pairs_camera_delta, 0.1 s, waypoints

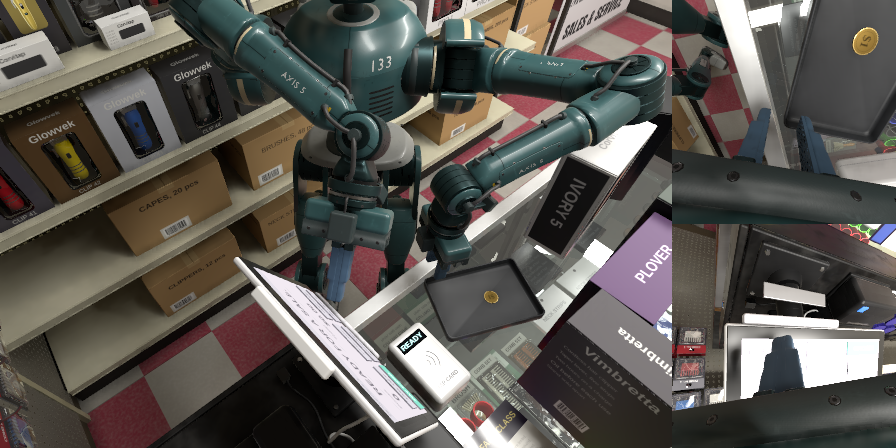R 0 91 604, -16 97 19, 96 20 -21, 0. L 189 77 839, 3 62 78, 24 76 -61, 30. Camera 753, -4 -62 -79

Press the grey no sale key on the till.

R: position x=-3 y=+5 z=+2 grip=+1 | L: position x=+0 y=+0 z=+0
